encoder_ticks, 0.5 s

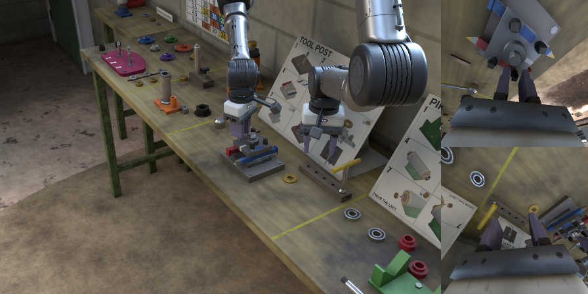R joints -32 42 -48 119 -1 -68 13, 46 -214 163, 0 0 -100, -73 68 0, 50. L joints 20 13 -126 96 9 -75 -126, -10 33 104, 0 0 -100, -93 -36 0, 20. Torso joints 710. Base. Camera -717 -904 818, 47 69 -55, 82 -57 -1
1685,2521,1504,3399,2039,1270,2198,50,2275,2194,619,3142,2155,1198,613,20,710,0,0,2048

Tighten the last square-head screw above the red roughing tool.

1685,2521,1504,3399,2039,1270,2198,50,2128,2266,826,3143,2063,1186,1026,20,710,0,0,2048
